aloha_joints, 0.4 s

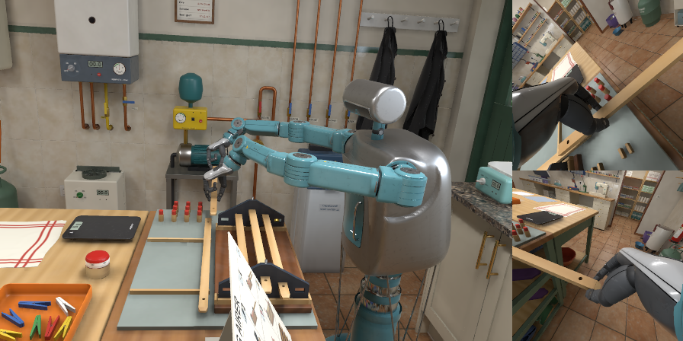R joints 96 60 -86 44 128 -60 -17, 627 -484 940, 0 50 -87, 100 0 0, 9, tips 15 30 124, 15 62 125, 7 45 63. L joints 103 -14 -92 49 59 -74 68, 628 -113 941, -1 0 -100, -100 0 1, 8, tips 15 -31 124, 15 -62 126, 6 -45 62. Torso joints 231. Base. Camera 626 1317 1516, -10 -95 -31, -99 8 6
[1.803, -0.248, -1.604, 0.862, 1.038, -1.296, 1.195, 0.08, 0.015, -0.031, 0.124, 0.015, -0.062, 0.126, 0.006, -0.045, 0.062, 1.671, 1.053, -1.499, 0.771, 2.232, -1.052, -0.305, 0.09, 0.015, 0.030, 0.124, 0.015, 0.062, 0.125, 0.007, 0.045, 0.063, 0.231, 0.000, 0.000, 0.000]

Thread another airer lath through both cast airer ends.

[1.791, -0.191, -1.615, 1.092, 0.994, -1.373, 1.352, 0.00, 0.016, -0.036, 0.122, 0.016, -0.055, 0.124, 0.006, -0.045, 0.063, 1.625, 1.222, -1.487, 1.017, 2.216, -0.986, -0.252, 0.00, 0.017, 0.051, 0.117, 0.019, 0.042, 0.118, 0.007, 0.045, 0.063, 0.231, 0.000, 0.000, 0.000]
